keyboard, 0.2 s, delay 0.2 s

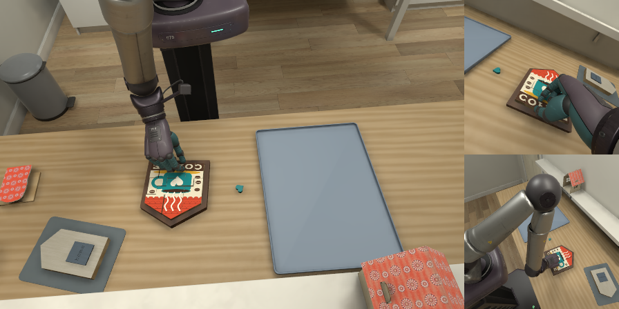R -165 711 448, 30 95 -4, -2 -4 -100, 3, tips 15 33 124, 16 59 125, 6 44 75, -10 40 66, -21 39 60. Base. Camera 750, -3 83 55, 100 4 0

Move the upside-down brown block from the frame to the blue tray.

> z2
